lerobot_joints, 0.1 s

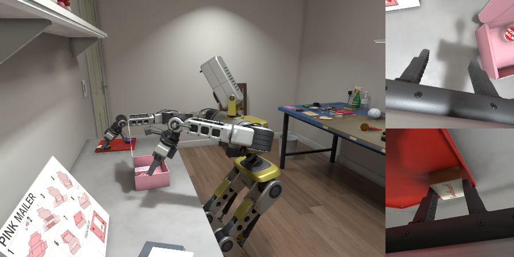R joints 85 43 -78 48 -121 62 -142, 680 -476 827, 54 -31 -79, 49 87 0, 42. L joints 124 54 -108 94 107 -68 7, 535 235 960, 42 -26 -87, -53 -85 0, 66. Torso joints 240. Base. Camera 728 1129 1390, -36 -89 -29, -93 38 -2
{"right_j1.pos": 85.0, "right_j2.pos": 43.1, "right_j3.pos": -78.4, "right_j4.pos": 47.5, "right_j5.pos": -120.8, "right_j6.pos": 62.2, "right_j7.pos": -141.6, "right_grip.pos": 38, "left_j1.pos": 123.7, "left_j2.pos": 53.8, "left_j3.pos": -108.3, "left_j4.pos": 93.8, "left_j5.pos": 106.6, "left_j6.pos": -68.5, "left_j7.pos": 6.8, "left_grip.pos": 60, "t1.pos": 239.6, "forward.pos": 0.0, "left.pos": 0.0, "turn_left.pos": 0.0}

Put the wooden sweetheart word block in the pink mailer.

{"right_j1.pos": 85.8, "right_j2.pos": 43.2, "right_j3.pos": -78.3, "right_j4.pos": 47.6, "right_j5.pos": -120.7, "right_j6.pos": 63.1, "right_j7.pos": -141.9, "right_grip.pos": 35, "left_j1.pos": 123.7, "left_j2.pos": 53.8, "left_j3.pos": -108.3, "left_j4.pos": 93.9, "left_j5.pos": 106.6, "left_j6.pos": -68.4, "left_j7.pos": 6.8, "left_grip.pos": 60, "t1.pos": 239.7, "forward.pos": 0.0, "left.pos": 0.0, "turn_left.pos": 0.0}
